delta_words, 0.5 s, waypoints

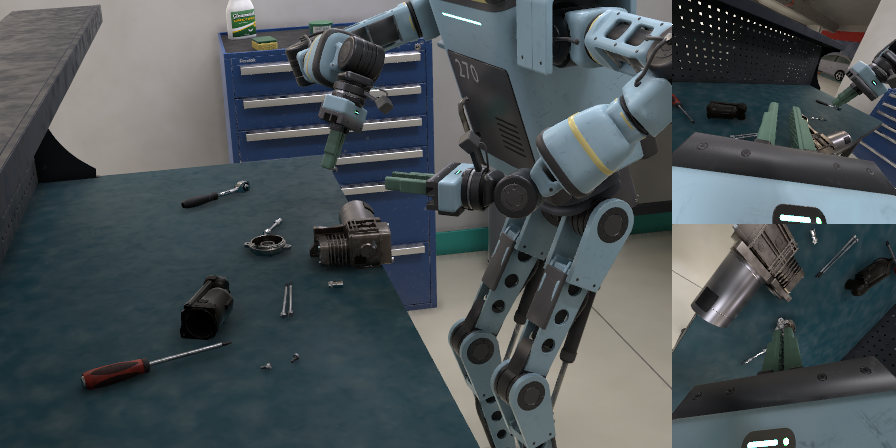R -41 524 1779, -34 89 -30, -35 -42 -84, 3. L 73 481 1509, -90 0 44, 44 0 90, 18. Base. Camera 697, -2 34 94, 100 5 0

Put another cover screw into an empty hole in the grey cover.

R right 2 near 1 tipaway 0 close 3 L right 0 B500500500
